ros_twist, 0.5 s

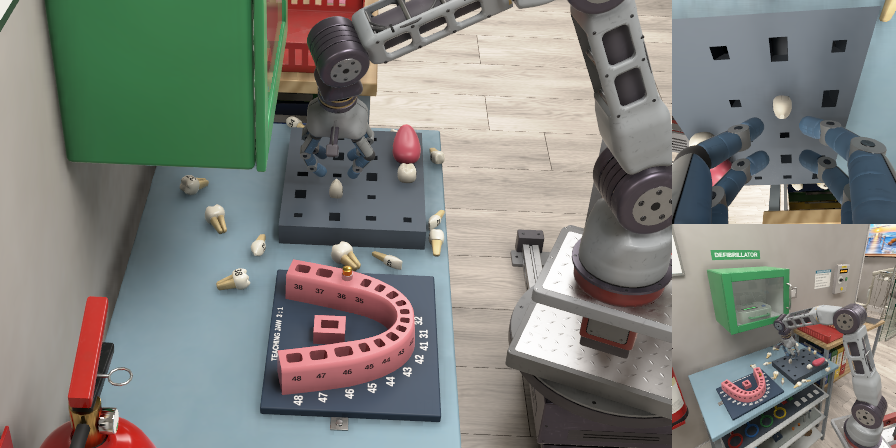R 544 -452 93, -29 -11 -95, 35 -94 0, 33, tips 18 -26 146, 18 23 146, -18 23 146, -18 -23 146. Base. Camera 1925 143 1100, -73 -32 -60, -41 91 3

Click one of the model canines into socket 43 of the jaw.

twist: {linear: {x: -0.001, y: 0.001, z: -0.028}, angular: {x: 0.00, y: 0.00, z: -0.02}}
gripper: {position: 0.034}
thumb: {thumb_x: 0.000, thumb_y: 0.000, thumb_z: 0.000}
index: {index_x: 0.000, index_y: 0.000, index_z: 0.000}
middle: {middle_x: 0.000, middle_y: 0.000, middle_z: 0.000}
ring: {ring_x: 0.000, ring_y: 0.000, ring_z: 0.000}
cmd_vel: {linear: {x: 0.000, y: 0.000}, angular: {z: 0.000}}
